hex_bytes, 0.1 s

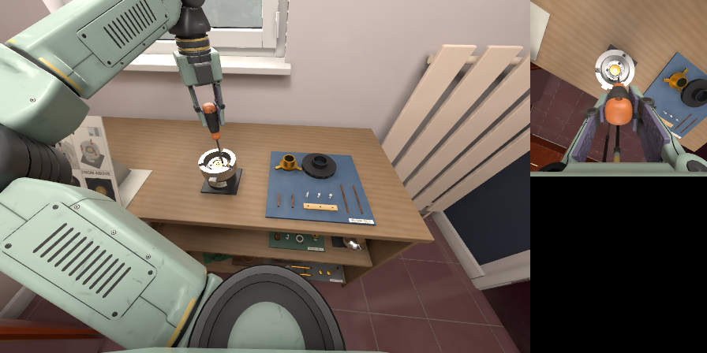R -142 244 430, 0 100 0, 89 0 46, 31. Base. Camera 521, 0 74 67, 100 0 0

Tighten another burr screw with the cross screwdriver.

7FD8017F98097E856AD22800800800
